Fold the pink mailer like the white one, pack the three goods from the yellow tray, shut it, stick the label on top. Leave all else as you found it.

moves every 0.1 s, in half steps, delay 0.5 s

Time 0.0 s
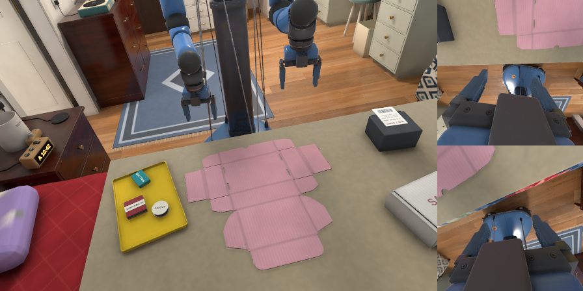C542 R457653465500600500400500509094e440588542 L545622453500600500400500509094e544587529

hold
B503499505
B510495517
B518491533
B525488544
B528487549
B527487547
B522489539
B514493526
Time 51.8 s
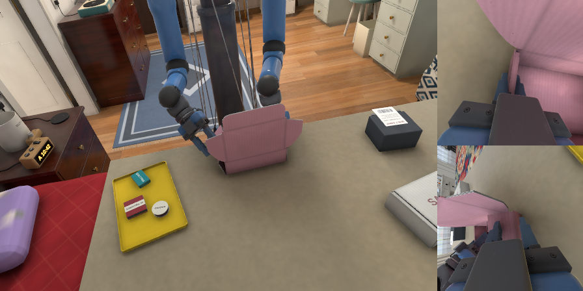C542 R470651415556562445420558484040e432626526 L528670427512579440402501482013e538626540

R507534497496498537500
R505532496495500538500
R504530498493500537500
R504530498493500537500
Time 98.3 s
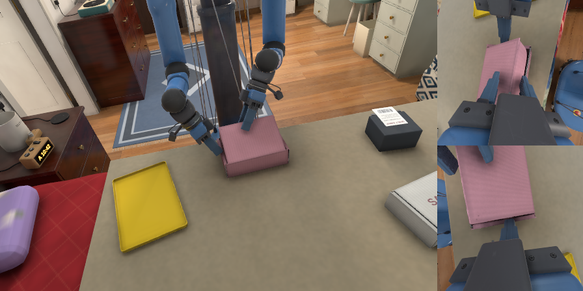C542 R474657419548586483519471406000e435623506 L496648436459579454482543589046e537626536

L495532514
L497536505
L499534502
L500526497
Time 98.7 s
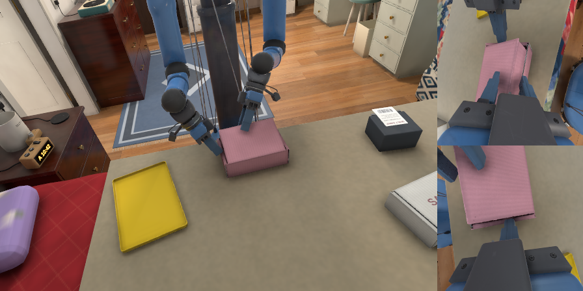C542 R474657419548586483519471406000e435623506 L495650440462576447483551584043e539626544

L500520497
L500514497
L501512496
hold
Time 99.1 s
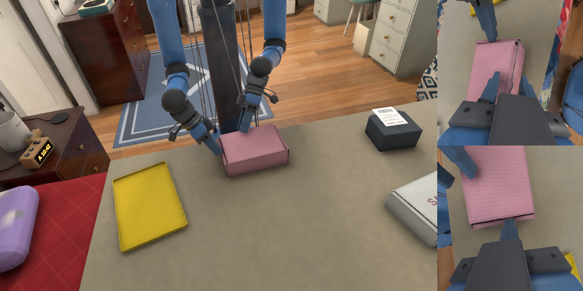C542 R474657419548586483519471406000e435623506 L494657442462576447483550585045e540626548

hold
R496502499504522501500 L520476497506478509500
R495484497506544495500 L544448500511458520485
R499478494507552490500 L572450502511452523500
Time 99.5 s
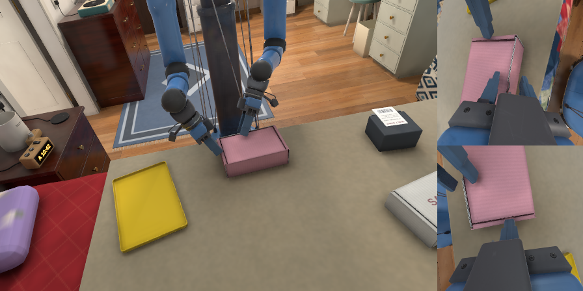C542 R474657419548586483519471406000e435623506 L494659442462576447483551584045e540626548

R504476498505556489523 L597468508509452521500
R508478499504558488500 L610478512508452523500
R512478501505558486500 L611480510508450523500
R514478500506558487500 L612482508509450521500
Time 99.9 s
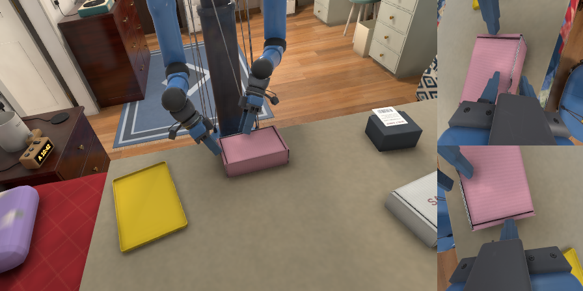C542 R473656418547585478502473404000e435624509 L499654442465575444466546582045e541626551

R517480500506558487500 L612484508509452521500
R516478502505558486500 L612484508509452521500
R517478504505558486500 L613482510509450521500
R518478503505558486500 L612482511509450521500
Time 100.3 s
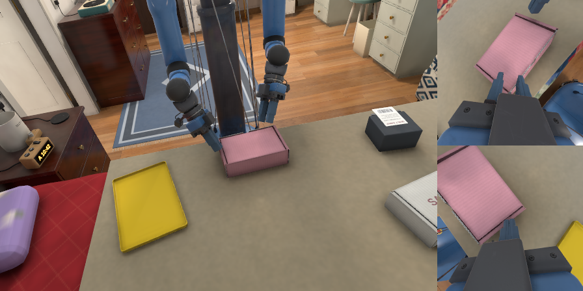C542 R474651418542583463464478409007e435625514 L519648444473574438435533568030e540626556

R518478503505558486500 L612484511509452521500
R517478504506558487500 L611484510508452523500
R514480505506554487500 L608486510507452525500
R509488504503532492500 L601490510506456526500
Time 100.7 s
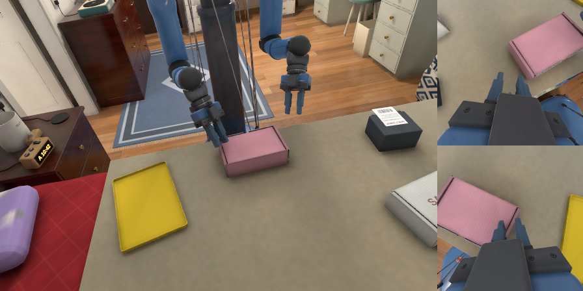C542 R478646418529581449423488437023e436626519 L547644446485575435408513537030e536626558

R503496502500510497500 L592494512503458527500
R500500500 L584498513499460529500
L576502515494462533500
L567506513490464535500
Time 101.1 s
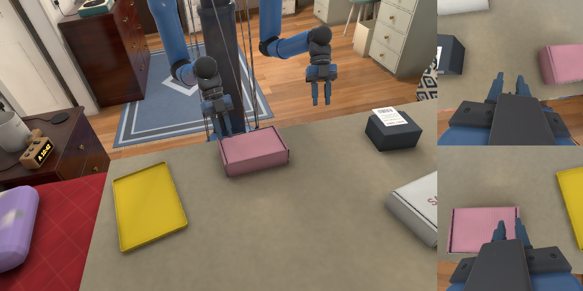C542 R482641419513581443403499476023e440625517 L571640449495577436400494501030e536626550

L560510513487466535500
L552514513482466536500
L545518512478468538500
L540520513475470539500
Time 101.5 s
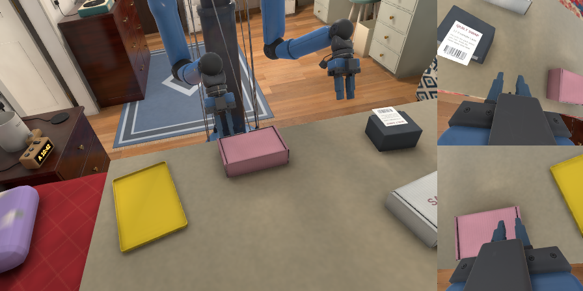C542 R482641419511581442402500480023e440625517 L590640452496575434409471471030e540626544

L536522516472472539500
L536524516471472541500
L536524516471472541500
L536524516472472539500
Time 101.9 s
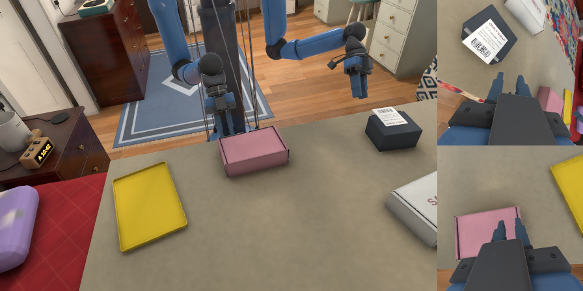C542 R482641419512581442402500480023e440625517 L600643455494566425428446457030e541626543

L537524517472472539500
L537524517471470541500
L536522516473472537500
L522514511484484523500
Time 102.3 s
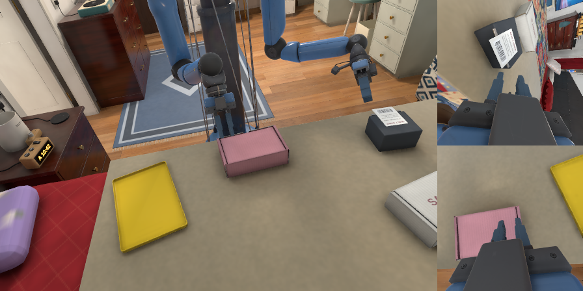C542 R482641419512581442402500480023e440625517 L609648458494547412459418459030e540626544

L508504503
hold
hold
hold
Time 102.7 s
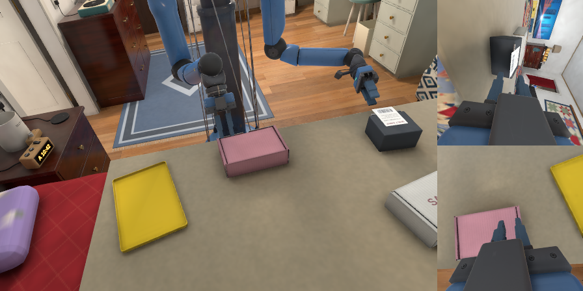C542 R482641419512581442402500480023e440625517 L618654462505523403498403477030e540626544

hold
L503498458
L505498420500502500500
L504498432
L502500462
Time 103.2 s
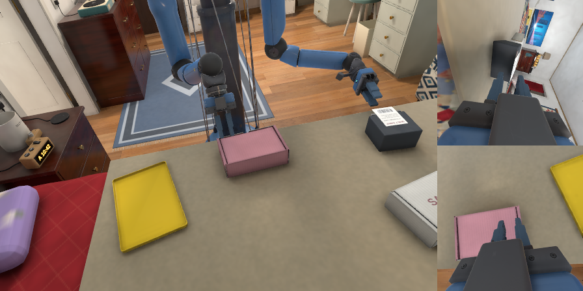C542 R482641419512581442402500480023e440625517 L619654462506521402502402479030e540626544

L500500486
L500498497
hold
L500498500500500500470
